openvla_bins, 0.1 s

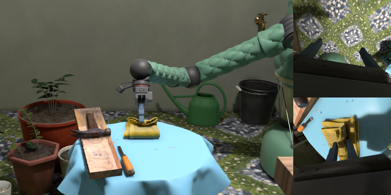R -21 89 1448, 1 96 -28, -6 28 96, 26. L 954 36 1112, -3 94 33, -100 0 -8, 110. Camera 1016, 3 -94 -33

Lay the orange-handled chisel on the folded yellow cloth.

128 124 132 128 128 128 59 128 128 128 128 128 128 255
